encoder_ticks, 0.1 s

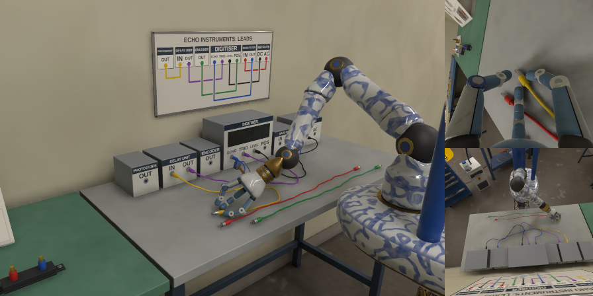R joints 13 58 47 126 -15 -27 133, 455 350 885, 34 73 -59, -23 -54 -81, 29, tips 0 -22 147, 20 12 146, -20 11 146. Torso joints 567. Base. Camera -330 1025 1435, 72 -61 -33, -64 -77 2
2197,2709,2579,3485,1882,1739,3565,29,0,-22,147,20,12,146,-20,11,146,567,0,0,2048

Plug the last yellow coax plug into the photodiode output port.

2191,2713,2569,3484,1871,1733,3573,29,0,-22,146,20,12,146,-20,12,146,567,0,0,2048
